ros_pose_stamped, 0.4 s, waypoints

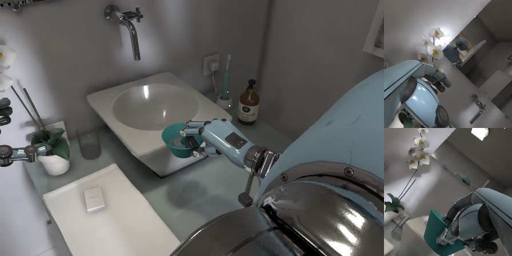R 477 -104 238, 55 8 -83, 81 20 55, 0, tips 20 81 126, 24 97 124, 6 94 121, -9 63 72, -20 61 63. L 483 238 435, 20 -98 -6, -97 -19 -13, 108, tips 16 -23 126, 25 -155 127, 7 -155 127, -11 -156 122, -28 -156 103. Camera -19 269 753, 65 -48 -59, -58 -81 2
right_pose: {position: {x: 0.4766, y: -0.1043, z: 0.2380}, orientation: {x: 0.595, y: 0.749, z: 0.211, w: 0.200}}
right_gripper: {position: 0.0000}
right_thumb: {thumb_x: 0.0198, thumb_y: 0.0806, thumb_z: 0.1261}
right_index: {index_x: 0.0236, index_y: 0.0965, index_z: 0.1239}
right_middle: {middle_x: 0.0055, middle_y: 0.0936, middle_z: 0.1212}
right_ring: {ring_x: -0.0091, ring_y: 0.0627, ring_z: 0.0717}
right_little: {little_x: -0.0204, little_y: 0.0607, little_z: 0.0627}
left_pose: {position: {x: 0.4830, y: 0.2382, z: 0.4351}, orientation: {x: 0.534, y: -0.497, z: 0.556, w: 0.399}}
left_gripper: {position: 0.1080}
left_thumb: {thumb_x: 0.0161, thumb_y: -0.0229, thumb_z: 0.1263}
left_index: {index_x: 0.0249, index_y: -0.1553, index_z: 0.1273}
left_middle: {middle_x: 0.0065, middle_y: -0.1551, middle_z: 0.1273}
left_ring: {ring_x: -0.0114, ring_y: -0.1558, ring_z: 0.1224}
left_little: {little_x: -0.0280, little_y: -0.1557, little_z: 0.1031}

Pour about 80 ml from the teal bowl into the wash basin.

right_pose: {position: {x: 0.4515, y: -0.0944, z: 0.1615}, orientation: {x: 0.592, y: 0.751, z: 0.212, w: 0.199}}
right_thumb: {thumb_x: 0.0216, thumb_y: 0.0988, thumb_z: 0.1183}
right_index: {index_x: 0.0224, index_y: 0.0861, index_z: 0.1199}
right_middle: {middle_x: 0.0054, middle_y: 0.0848, middle_z: 0.1164}
right_ring: {ring_x: -0.0094, ring_y: 0.0637, ring_z: 0.0717}
right_little: {little_x: -0.0196, little_y: 0.0607, little_z: 0.0627}
left_pose: {position: {x: 0.4830, y: 0.2381, z: 0.4351}, orientation: {x: 0.534, y: -0.497, z: 0.556, w: 0.398}}
